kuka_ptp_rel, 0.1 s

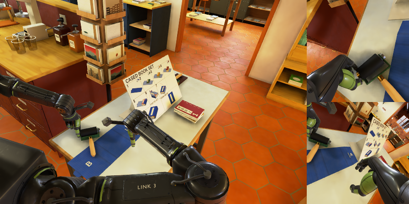R joints 122 72 -122 132 68 -57 51, 418 -245 141, 0 0 -100, 96 27 0, 50, tips 15 14 124, 24 79 126, 6 80 126, -10 40 66, -22 40 59. L joints 92 25 -107 104 71 -78 115, 451 64 23, -27 -21 -94, -80 -49 34, 7, tips 15 -32 124, 15 -63 125, 7 -43 72, -10 -40 64, -21 -39 58. Torso joints 381. Base. Camera -120 -442 778, 77 18 -61, 28 -96 7

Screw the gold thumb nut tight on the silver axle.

L: PTP_REL {A1 0.22, A2 -0.63, A3 -0.51, A4 0.64, A5 -1.47, A6 -0.72, A7 1.50}
L: GRIP(0.0)
L: SET_thumb({thumb_x 0.5, thumb_y -1.3, thumb_z 0.4})
L: SET_index({index_x 0.3, index_y 1.6, index_z 0.1})
L: SET_middle({middle_x 0.0, middle_y -0.2, middle_z -1.4})
L: SET_ring({ring_x 0.0, ring_y 0.0, ring_z -1.9})
L: SET_little({little_x 0.1, little_y -1.0, little_z -1.2})
